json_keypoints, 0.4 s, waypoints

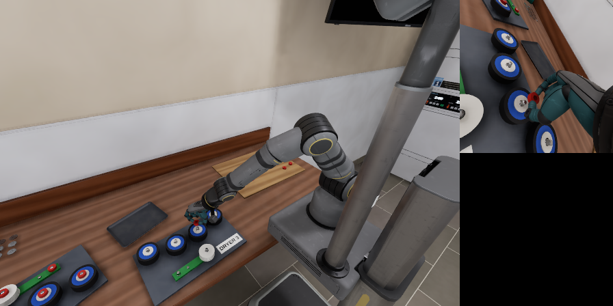R 329 400 901, 0 0 -100, 82 58 0, 9, tips 15 24 90, 15 53 92, 5 38 52. Base. Camera -183 633 1540, 69 -51 -51, -58 -81 3
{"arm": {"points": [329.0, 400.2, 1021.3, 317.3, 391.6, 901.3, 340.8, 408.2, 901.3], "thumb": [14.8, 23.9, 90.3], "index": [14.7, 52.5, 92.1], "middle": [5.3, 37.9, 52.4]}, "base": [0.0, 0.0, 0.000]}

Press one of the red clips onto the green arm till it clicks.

{"arm": {"points": [239.6, 506.5, 1023.1, 232.4, 500.5, 903.1, 247.1, 514.1, 903.2], "thumb": [14.2, 27.5, 88.9], "index": [15.9, 46.0, 89.2], "middle": [5.3, 38.0, 52.3]}, "base": [-0.1, 0.0, 0.000]}
